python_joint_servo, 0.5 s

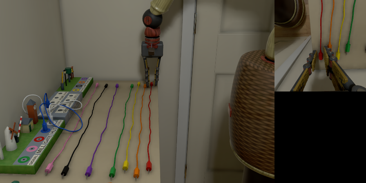R joints 26 8 72 65 -7 32 61, 511 -255 27, 1 -8 -100, 99 15 0, 21. Torso joints 251. Base. Camera 342 902 433, 19 -91 -36, -98 -20 -1
arm.servo_j([0.456, 0.135, 1.259, 1.142, -0.127, 0.559, 1.070])
arm.gripper.move(0.021)
torso.move(0.251)
base.move(0.000, 0.000, 0.000)

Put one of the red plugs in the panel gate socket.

arm.servo_j([0.455, 0.149, 1.259, 1.136, -0.128, 0.551, 1.073])
